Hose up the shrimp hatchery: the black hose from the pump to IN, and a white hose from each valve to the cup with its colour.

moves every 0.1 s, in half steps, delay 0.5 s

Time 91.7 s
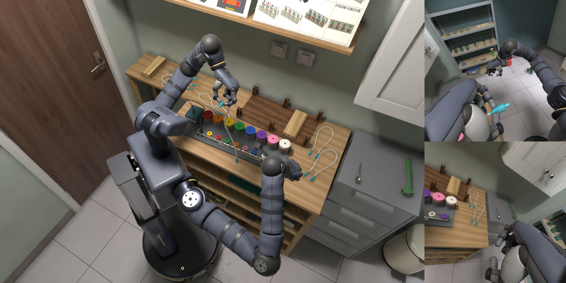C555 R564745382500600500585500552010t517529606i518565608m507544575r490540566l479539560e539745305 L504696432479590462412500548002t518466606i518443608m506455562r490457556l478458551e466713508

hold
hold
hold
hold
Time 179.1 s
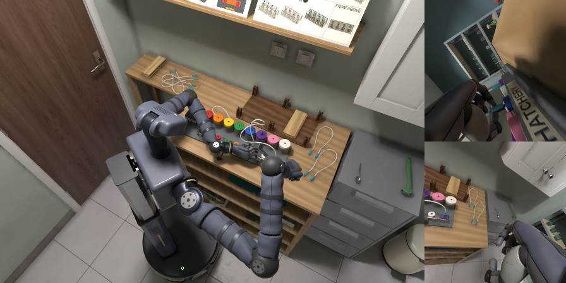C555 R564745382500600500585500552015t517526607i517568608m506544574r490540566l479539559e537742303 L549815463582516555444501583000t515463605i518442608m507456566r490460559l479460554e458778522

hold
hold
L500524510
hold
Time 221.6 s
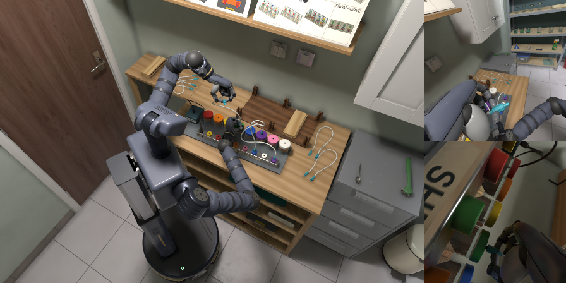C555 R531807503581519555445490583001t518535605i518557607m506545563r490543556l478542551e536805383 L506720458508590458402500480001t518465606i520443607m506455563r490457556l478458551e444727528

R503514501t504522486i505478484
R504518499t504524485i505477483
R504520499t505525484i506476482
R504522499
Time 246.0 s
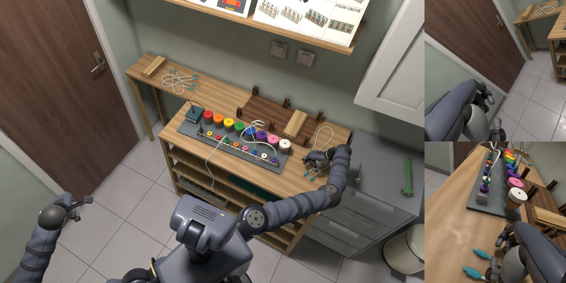C555 R619829439490597478430509571010t518529606i517565608m506543574r490540566l479539559e608760368 L369745346499600500552500414015t517474606i517432608m507456574r490459566l479461560e356737260

R489508510
R491508509
hold
hold
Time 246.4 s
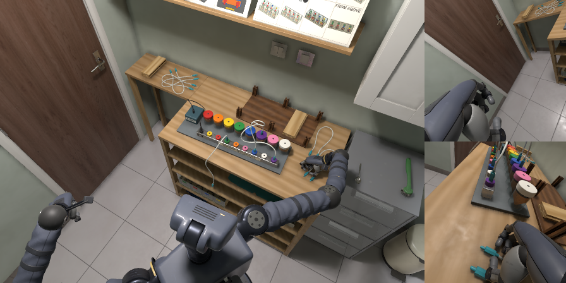C555 R618836436488597477430509571010t518529606i517565608m506543574r490540566l479539559e608762368 L369745346499600500552500414015t517474606i517432608m507456574r490459566l479461560e356737260

R502504499t499499501
hold
hold
hold
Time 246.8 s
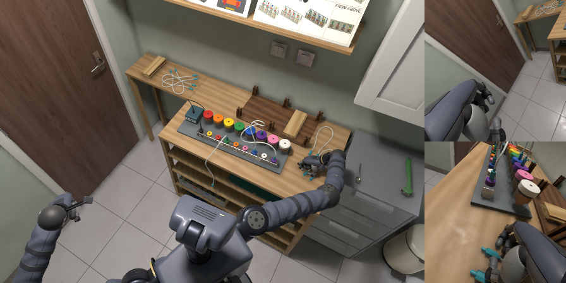C555 R616837438489597477430509571010t518529606i517565608m506543574r490540566l479539559e608762370 L368745346499600500552500414015t517474606i517432608m507456574r490459566l479461560e356737260

Rt498500501i500499500
R503504496t499505500i501495500
R504504494498500501500t499500500
Ri501495500
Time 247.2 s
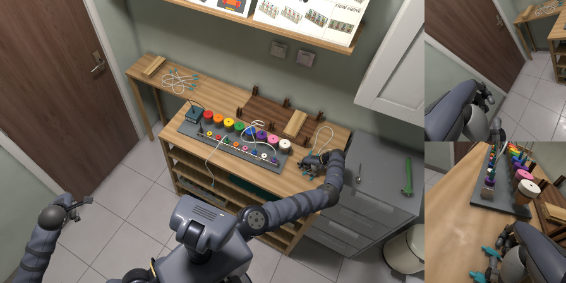C555 R616837439489597477430509571010t518529607i517565608m506543574r490540566l479539559e608762370 L368745346499600500552500414015t517474606i517432608m507456574r490459566l479461560e356737260

Rt500498500i500495500
Ri500495500
Ri500495500
Ri501495500
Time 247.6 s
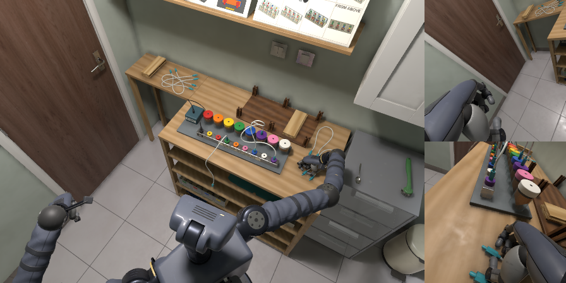C555 R616838438489597476430509571007t517531607i518562608m506543574r490540566l479539559e608762370 L368745346499600500552500414015t517474606i517432608m507456574r490459566l479461560e356737260

Rt501504498i501497498r500500499
Rt502512495i502492494m500500497r500500497l500500498
Rt502518491i503487490l501500497
Rt502517491i503485489m500500497r500500497
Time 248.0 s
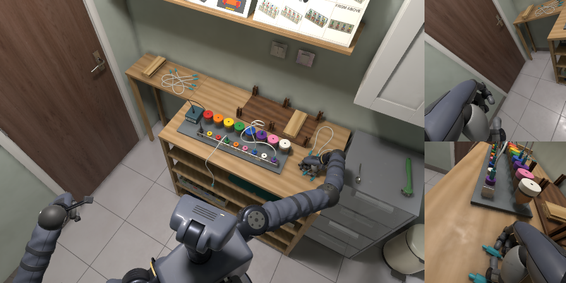C555 R616838438488596476430509571006t517529607i518557608m506543574r490540566l479539559e608762370 L369745346499600500552500414015t517474606i517432608m507456574r490459566l479461560e356737260

Rt501517491i503483489m500500497r500500497l501501497
R500496500t501512494i503486492m500500497r500500497
R498480501t500507497i502490495m500500497r500500497l500500498
R496462502501500497500m500500497r500500497l500500498
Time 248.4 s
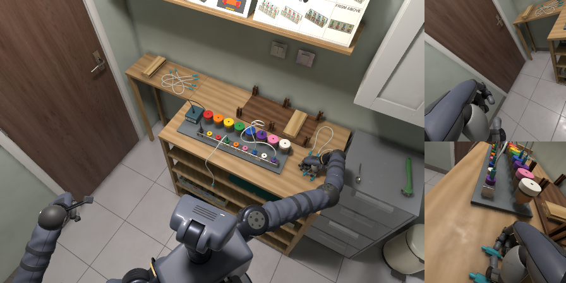C555 R616838438488596476430509571001t518533606i519555607m506544572r490540564l479539557e608762370 L369745346499600500552500414015t517474606i517432608m507456574r490459566l479461560e356737260

R493440503505500496500m500500497l500500498
R490420507508502494500m500500497r500501498l500501498
R485400511513504490500
R483388515514504487500t501509495i501488493m500501498r499501498l500501499
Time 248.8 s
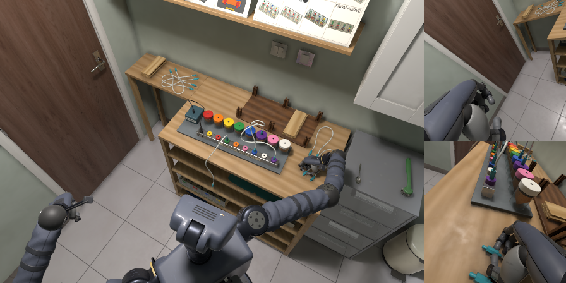C555 R616836438488596476430509571001t518534606i519556608m507544568r490540560l479540554e608761369 L369745346499600500552500414015t517474606i517432608m507456574r490459566l479461560e356737260

R480382518517504483500t502510494i502486491m500501498r499501499l500501499
R477382522518506481500t502512493i501485490
R470386530524506476500t503514492i501484489r500502499e504486476
R461394536530508469500t503516491i503482488e504488485
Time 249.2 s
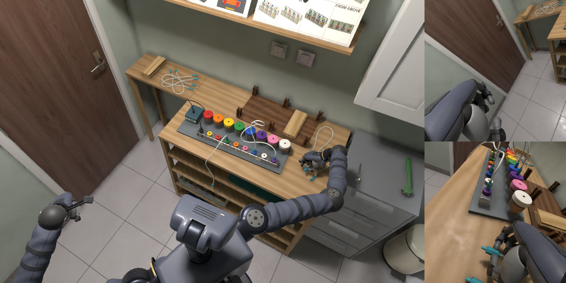C555 R615823439492598480431509572001t517534607i520556609m507544565r491541558l479540552e611758361 L369745346499600500552500414015t517474606i517432608m507456574r490459566l479461560e356737260

R452414544534510460500t502517490i504482487e502488486
R446436550536512454500t501513493i503485490m500501499
R440460552537514452500t501509495i503488492
R440480552539514451500t501511494i502486491
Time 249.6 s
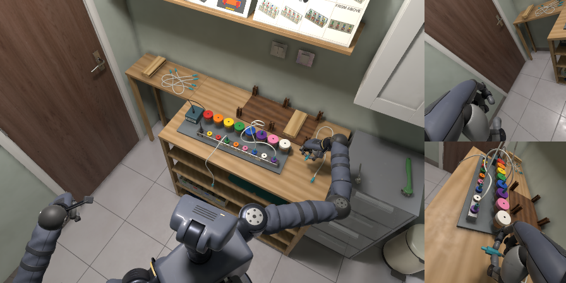C555 R610795445508600496436508576001t518534606i519556608m507545563r490542556l478542551e612754354 L369745346499600500552500414015t517474606i517432608m507456574r490459566l479461560e356737260

R440496552536512450500t502513493i504484489e495494536
R441506554533512447500t502515492i504483488
R441516554532514445500t502516490i504481486m500500501
R441528554532514445500
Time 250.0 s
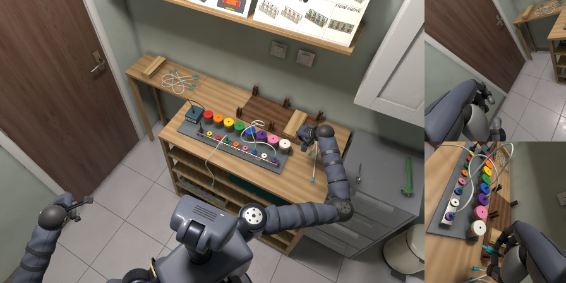C555 R600780456540590518445507583002t518534606i518556608m507545562r490543556l478542551e613751353 L369745346499600500552500414015t517474606i517432608m507456574r490459566l479461560e356737260

R443546553530514446500
R448564549526514448500
R458576537520512458500
R470576525514508469500
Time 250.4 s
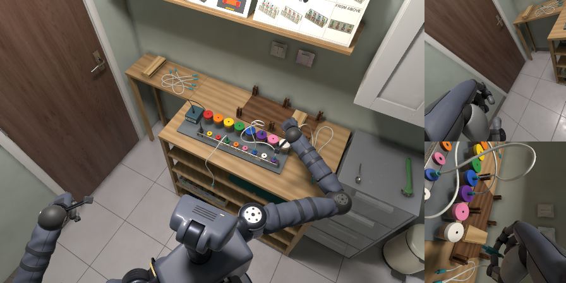C555 R590780466568566531454505589002t518534606i519556608m507546562r490543556l478542551e610749365 L369745346499600500552500414015t517474606i517432608m507456574r490459566l479461560e356737260

R486564513507506481500t501514492i504483488
R495546504503502492500t501512494i504485490m500500499
R500524500501500497500t502516491i504483489
Rt501512494i503487492
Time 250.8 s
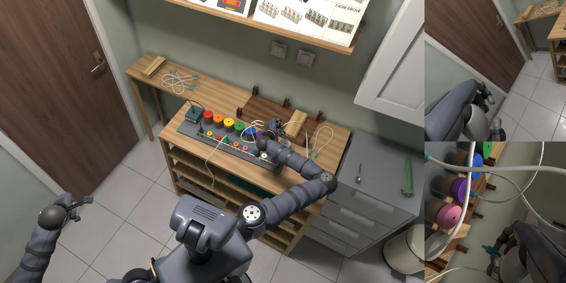C555 R579789477589530533465501594002t518534606i519556608m507546563r490543556l478542551e600754387 L368745346499600500552500414015t517474606i517432608m507456574r490459566l479461560e356737260

Rt500508496i502489495
hold
Ri502489494
hold
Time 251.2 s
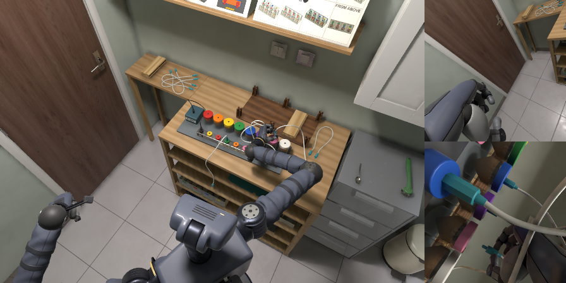C555 R577801479593518531468500595002t518534606i519556608m507546562r490543556l478542551e594758394 L369745346499600500552500414015t517474606i517432608m507456574r490459566l479461560e356737260

hold
R496510500
R493520499499500503500
R494524501
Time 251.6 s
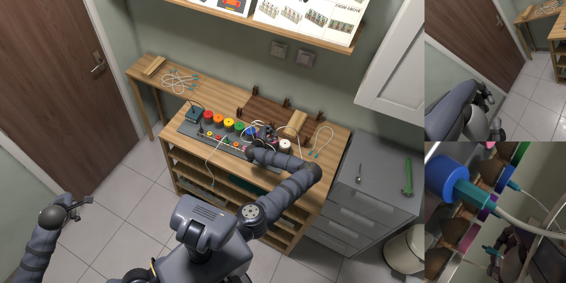C555 R577801479593518531468501595002t518534607i518556609m507546562r490543556l478542551e594758394 L369745346499600500552500414015t517474606i517432608m507456574r490459566l479461560e356737260

R498522501
R500520500
R500514500
R500508500
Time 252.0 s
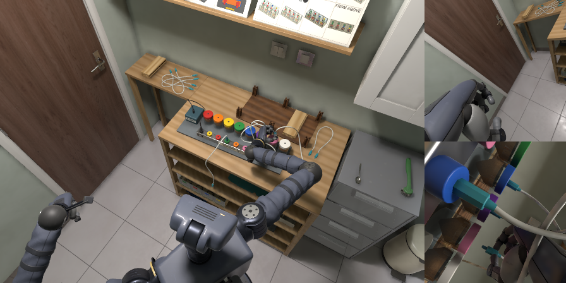C555 R576803479593518531468500595002t518534607i518556609m507546562r490543556l478542551e594758394 L369745346499600500552500414015t517474606i517432608m507456574r490459566l479461560e356737260

Rt502511494i503487492m500500501
Rt502513493i503485491
Rt502515492i504483489
Rt502517491i504482488
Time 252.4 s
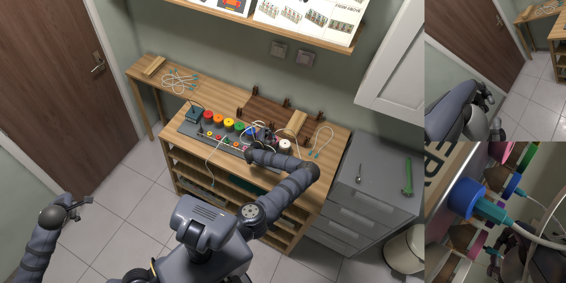C555 R576807479593519531468500595002t517534607i518556609m507546562r490543556l478542551e593759395 L369745346499600500552500414015t517474606i517432608m507456574r490459566l479461560e356737260

Rt502518490i504481487
Rt503519489i505480486
hold
R502506499t504525482i506475479
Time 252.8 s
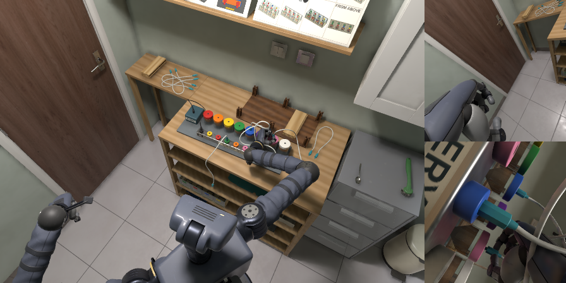C555 R576807479593519531468500595002t517534607i518556609m507546563r490543556l478542551e593759395 L368745346499600500552500414015t517474606i517432608m507456574r490459566l479461560e356737260

R503512496t504527481i506474478
R505516496i507473477
R505520496
R504522498
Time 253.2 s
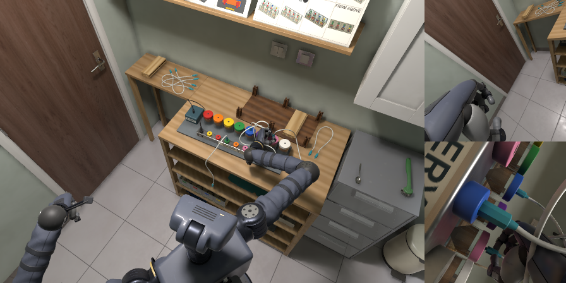C555 R576807479593519531468500595002t517534607i518556609m507546563r490543556l478542551e593759395 L368745346499600500552500414015t517474606i517432608m507456574r490459566l479461560e356737260

R504526498
R505528497
R505532497
R505532497
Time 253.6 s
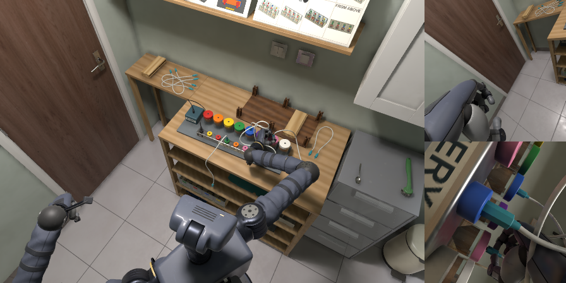C555 R576808479593519532468499595001t517535606i518556609m507546563r490543556l478542551e593760395 L368745346499600500552500414015t517474606i517432608m507456574r490459566l479461560e356737260

hold
hold
R505524497t507524484i507472478
R502514499497500499500t503513493i503485491
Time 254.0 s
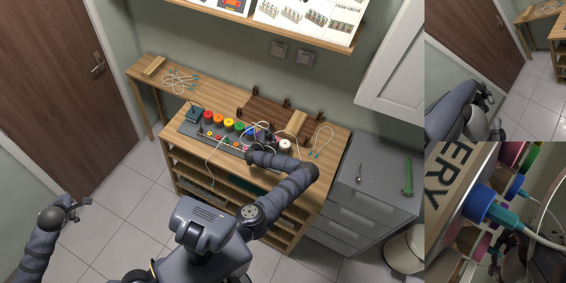C555 R576809479593519532468498595001t515536606i518557609m507546563r490543556l478542551e593760395 L368745345500600500552500414015t517474606i517432608m507456574r490459566l479461560e356737260

R500502500500500500500t500499500i500499500
R503494501498500496500t500498500i500501500
R506490504497500493500t500497500i499502500
R505490502t500497499i500503499
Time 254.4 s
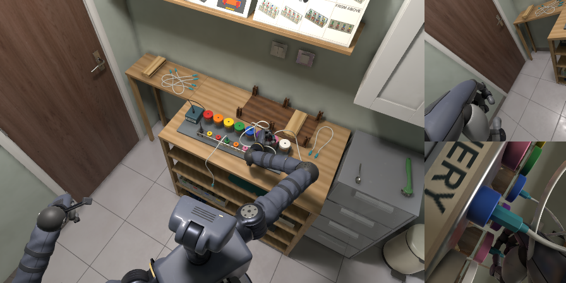C555 R576809479593519532468498595000t514536606i518557609m507546563r490543556l478542551e592760396 L368745345500600500552500414015t517474606i517432608m507456574r490459566l479461560e356737260

Rt501493501i499507498m500499503r500498502l500499502
Rt502495501m500498507r500497504l500499503
Rt503499501m500498507r500498506l501497504
Ri500501499m500499507l501499505
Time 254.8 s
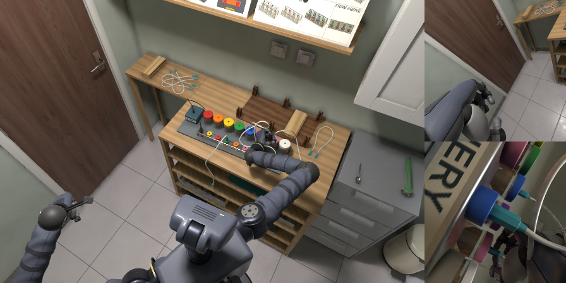C555 R577808479593518532467499595004t514533606i518559610m507546563r490543556l478542551e593760395 L369745346499600500552500414015t517474606i517432608m507456574r490459566l479461560e356737260

hold
Rm500500503r500500504l500500503
R496502502t501505499i501496500l500500503
R497504504
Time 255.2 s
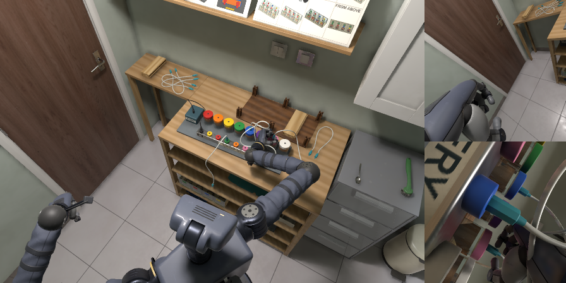C555 R577807479593517532468500595012t516528607i517565608m507543569r490540560l478540554e593759395 L369745346499600500552500414015t517474606i517432608m507456574r490459566l479461560e356737260

R497504504i501496501r500500501
Ri500496500
R499504503497500499500t500501500i500495500
Rt500497500i500499500
